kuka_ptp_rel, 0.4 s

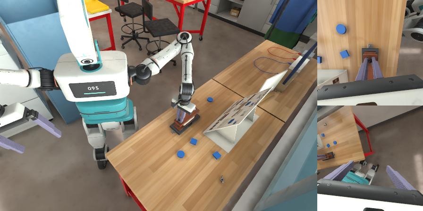R joints 141 38 -112 88 -40 94 -143, 419 -154 394, -3 26 -97, 19 -95 -26, 128. L joints 60 130 -77 140 94 -69 -34, 171 454 98, 0 0 -100, -72 -69 0, 16. Torso joints 384. Base. Camera 777 199 948, -65 12 -75, 14 99 4

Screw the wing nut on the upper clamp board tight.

R: PTP_REL {A1 -0.01, A2 0.05, A3 -0.02, A4 0.09, A5 -0.02, A6 -0.06, A7 0.01}
L: PTP_REL {A1 1.32, A2 -0.17, A3 -0.83, A4 -0.09, A5 -0.36, A6 -0.78, A7 -44.91}
L: GRIP(0.5)
